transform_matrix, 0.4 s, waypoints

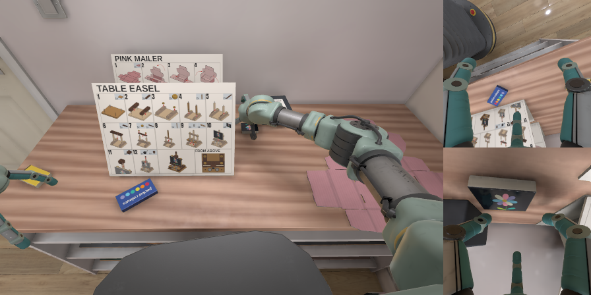R 769 -200 835, 74 1 -67, 32 87 37, 96, tips 0 -56 146, 49 28 147, -49 28 147. L 355 400 972, -1 0 -100, 0 100 0, 142, tips 0 82 147, 71 -41 147, -71 -41 147. Base. Head -8 49. Camera 104 -9 1404, 65 -9 -75, -14 -99 0
right matrix: -0.590 0.322 0.740 0.769 0.491 0.871 0.012 -0.200 -0.641 0.371 -0.672 0.835; gripper: 0.096; thumb: 0.000 -0.056 0.146; index: 0.049 0.028 0.147; middle: -0.049 0.028 0.147
left matrix: -1.000 -0.003 -0.007 0.355 -0.003 1.000 0.002 0.400 0.007 0.002 -1.000 0.972; gripper: 0.142; thumb: 0.000 0.082 0.147; index: 0.071 -0.041 0.147; middle: -0.071 -0.041 0.147
base: 0.000 0.000 0.000
head: -0.139 0.849

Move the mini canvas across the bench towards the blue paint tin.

right matrix: -0.614 0.408 0.675 0.746 0.529 0.848 -0.032 -0.216 -0.585 0.338 -0.737 0.831; thumb: 0.000 -0.057 0.147
left matrix: -1.000 -0.002 -0.007 0.355 -0.002 1.000 0.002 0.400 0.007 0.002 -1.000 0.972
